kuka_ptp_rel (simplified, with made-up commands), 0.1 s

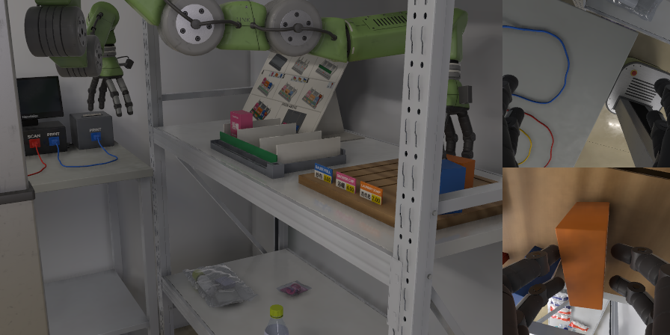R joints 12 45 30 21 28 -124 17, 636 -382 79, -12 -24 -96, 97 18 -17, 47, tips 18 -31 146, 18 32 147, -18 32 146, -18 -32 146. L joints 65 -35 92 55 58 -145 102, 239 524 82, 0 0 -100, 32 -95 0, 126, tips 18 74 147, 18 -74 147, -18 -74 147, -18 74 147. Torso joints 811. Base. Camera -166 -1137 359, 45 85 -27, 89 -46 -1

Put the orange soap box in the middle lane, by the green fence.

R: GRIP(39.6)
R: SET_thumb({thumb_x 0.0, thumb_y 1.8, thumb_z 0.0})
R: SET_index({index_x 0.0, index_y -1.9, index_z 0.1})
R: SET_middle({middle_x 0.0, middle_y -1.5, middle_z 0.0})
R: SET_ring({ring_x 0.0, ring_y 1.5, ring_z 0.0})
